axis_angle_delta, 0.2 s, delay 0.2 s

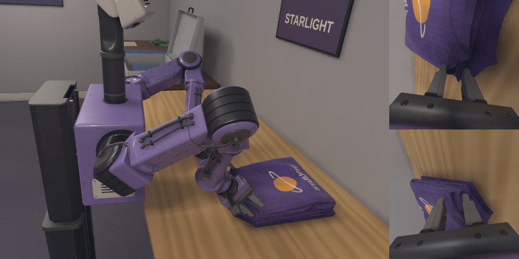R 466 -139 871, 74 7 -67, -67 -6 -74, 34. L 443 85 871, 74 7 -67, -67 -6 -74, 32. Base. Camera 99 -866 1494, 19 89 -42, 98 -19 6

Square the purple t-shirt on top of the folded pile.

right position: -2.1 -0.2 0.2; rotation: -0.10 1.00 0.00 5.7
left position: -2.0 -0.2 0.2; rotation: -0.08 1.00 0.00 5.9
base: 0.0 0.0 0.0
